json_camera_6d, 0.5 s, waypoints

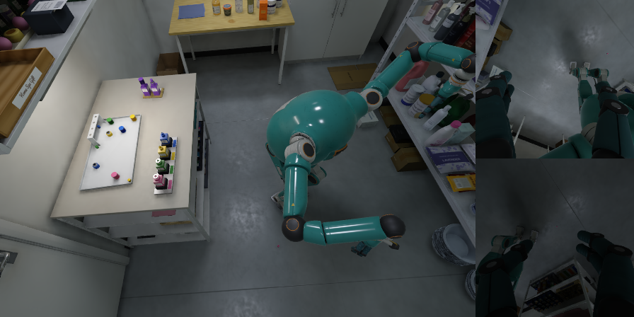R 495 331 898, 5 50 86, -52 75 -41, 69, tips 0 -44 146, 12 43 147, -12 42 147. L 895 -236 1029, 4 51 86, -78 55 -29, 126, tips 0 75 145, 12 -74 147, -12 -74 147. Base. Camera 1874, -5 -52 -85
{"right": {"position": [0.495, 0.331, 0.898], "rotation": [0.850, 0.431, -0.304, -0.525, 0.749, -0.405], "gripper": 0.069, "thumb": [0.000, -0.044, 0.146], "index": [0.012, 0.043, 0.147], "middle": [-0.012, 0.042, 0.147]}, "left": {"position": [0.895, -0.236, 1.029], "rotation": [0.623, 0.660, -0.420, -0.782, 0.551, -0.292], "gripper": 0.126, "thumb": [0.000, 0.075, 0.145], "index": [0.012, -0.074, 0.147], "middle": [-0.012, -0.074, 0.147]}, "base": [0.000, 0.000, 0.000]}

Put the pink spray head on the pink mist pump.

{"right": {"position": [0.497, 0.354, 0.937], "rotation": [0.850, 0.431, -0.303, -0.525, 0.749, -0.405], "gripper": 0.070, "thumb": [0.000, -0.044, 0.145], "index": [0.012, 0.043, 0.147], "middle": [-0.012, 0.043, 0.147]}, "left": {"position": [0.896, -0.213, 1.068], "rotation": [0.622, 0.656, -0.427, -0.782, 0.550, -0.293], "gripper": 0.126, "thumb": [0.000, 0.075, 0.145], "index": [0.012, -0.074, 0.147], "middle": [-0.012, -0.074, 0.147]}, "base": [0.000, 0.000, 0.000]}
